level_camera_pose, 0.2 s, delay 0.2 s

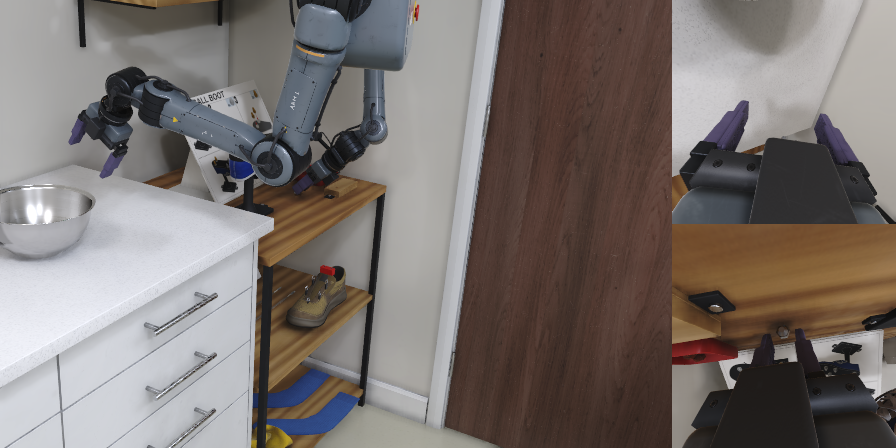R -48 758 2158, -63 72 31, -44 0 -90, 32. L -499 544 1667, -48 83 30, -73 -56 39, 94. Base. Camera 787, 3 37 93, 100 -7 0
R488689790437572531456500410032 L375636667452583530427444539094 B500500500

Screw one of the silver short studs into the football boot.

R486692790438572531456500410032
